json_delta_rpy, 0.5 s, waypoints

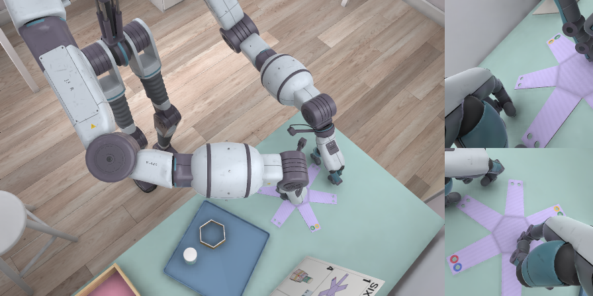R 688 69 857, -56 -2 -83, 80 23 -55, 0, tips 44 96 117, 40 136 150, 7 50 80. L 754 264 801, 9 11 -99, -97 22 -6, 29, tips 24 -24 133, 25 -92 135, 9 -54 93. Base. Camera 853 -400 1932, -31 35 -88, 68 73 6

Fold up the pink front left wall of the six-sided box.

{"right": {"position": {"x": -2.4, "y": -0.3, "z": -4.9}, "rotation": {"roll": -0.2, "pitch": 1.5, "yaw": 0.5}, "thumb": {"thumb_x": 1.0, "thumb_y": 0.8, "thumb_z": 0.8}, "index": {"index_x": 1.7, "index_y": 1.7, "index_z": -1.5}, "middle": {"middle_x": 0.0, "middle_y": 0.0, "middle_z": -0.1}}, "left": {"position": {"x": 1.3, "y": -0.8, "z": -1.1}, "rotation": {"roll": -0.2, "pitch": -0.4, "yaw": 0.0}, "grip": 0.25, "thumb": {"thumb_x": 0.8, "thumb_y": 0.3, "thumb_z": -0.3}, "index": {"index_x": -0.4, "index_y": -0.1, "index_z": 0.1}, "middle": {"middle_x": 0.0, "middle_y": -0.1, "middle_z": -0.2}}, "base": {"forward": 0.0, "left": -0.3, "turn_left": 0.0}}
